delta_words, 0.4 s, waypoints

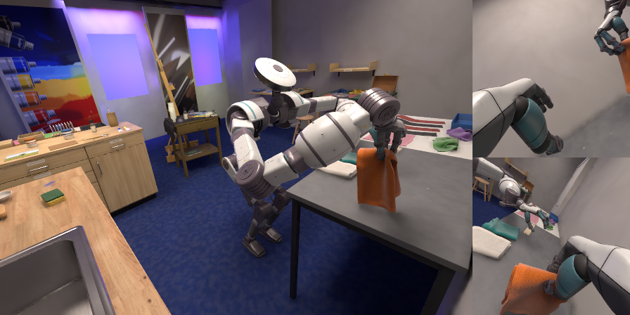R 517 352 727, 15 99 8, 84 -17 51, 5, tips 22 38 154, 31 63 155, 7 63 154. L 738 420 1009, 38 64 -66, -33 77 55, 69, tips 21 -13 153, 30 -103 155, 5 -103 154. Base. Camera 1407, -3 41 91, 100 8 0

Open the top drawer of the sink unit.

R left 4 up 27 away 8 cw 6 tipleft 1 close 5t503535487i498479490m500490495 L right 0 open 1t499500499i500501500m500500500 B500500500
